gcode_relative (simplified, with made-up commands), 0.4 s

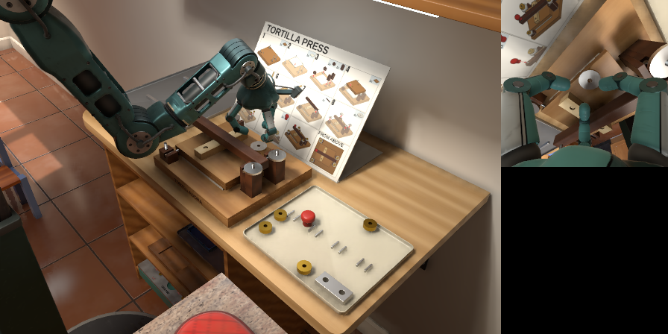R 520 -133 97, 2 0 -100, -98 -18 -2, 47, tips 0 -32 137, 28 16 137, -28 16 136. Base. Camera -172 -780 723, 57 55 -61, 69 -72 -1

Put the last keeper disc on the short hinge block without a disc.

G91 G1 X-3.6 Y-6.2 Z-3.2 A0.4 B0.5 C-1.7 S47.8
